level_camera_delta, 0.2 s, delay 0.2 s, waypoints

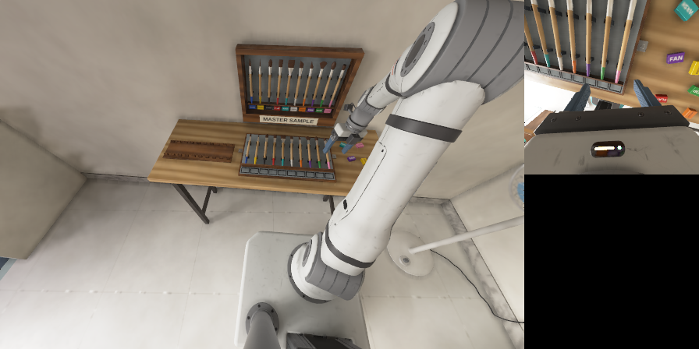R 305 548 487, -20 98 -4, 97 20 16, 81. Base. Camera 655, 0 83 56, 100 0 0

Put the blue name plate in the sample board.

R521500536501500499501 B500500500
